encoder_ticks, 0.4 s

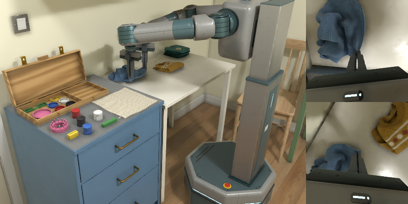R joints 83 -1 -100 65 -93 77 -54, 660 94 810, 1 0 -100, -85 -53 -1, 4. L joints 83 44 -101 97 82 -75 -22, 620 274 806, 0 1 -100, -97 -24 0, 6. Torso joints 692. Base. Camera -596 1575 1548, 55 -69 -46, -78 -63 1
2987,2036,906,2788,986,2924,1429,4,2995,2548,895,3146,2986,1197,1799,6,692,0,0,2048

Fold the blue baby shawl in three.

3050,2073,925,2901,980,2949,1630,1,3059,2573,909,3197,2992,1169,1746,7,693,0,0,2048
